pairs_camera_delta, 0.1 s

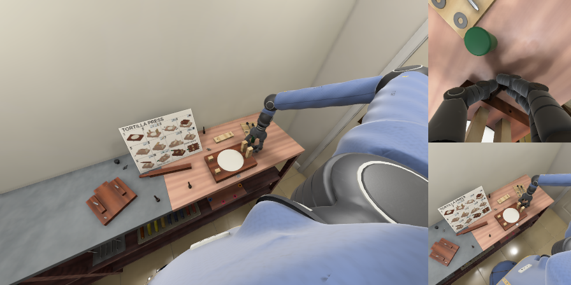R 270 34 1019, -12 69 71, 82 48 -32, 7, tips 0 -15 174, 15 3 172, -15 26 181. Base. Head -30 49. Camera 1702, 0 -66 -76

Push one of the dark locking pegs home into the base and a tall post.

position x=+0 y=+0 z=+0 rotation rx=+0.0 ry=+0.0 rz=+0.1 grip=+14 thumb thumb_x=+0 thumb_y=-7 thumb_z=+2 index index_x=+0 index_y=+19 index_z=+6 middle middle_x=+0 middle_y=-3 middle_z=-2 | base forward=+0 left=+0 turn_left=+0.0
